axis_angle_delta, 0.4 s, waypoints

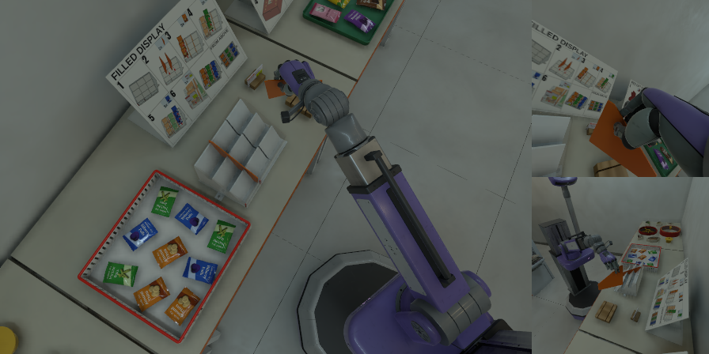R 729 -28 248, 39 -1 -92, 90 -24 38, 0, tips 16 48 118, 22 63 122, 4 60 124, -9 31 78, -18 32 71. Base. Camera 300 356 1097, 27 -21 -94, -60 -80 1

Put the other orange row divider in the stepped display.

position: 1.3 9.8 2.9; rotation: 0.48 0.03 -0.88 31.1; thumb: -0.2 0.6 -0.3; index: 0.0 -0.3 -0.1; middle: 0.0 -0.4 -0.2; ring: 0.0 0.0 0.0; little: 0.1 0.0 0.0
base: 0.0 0.0 0.0
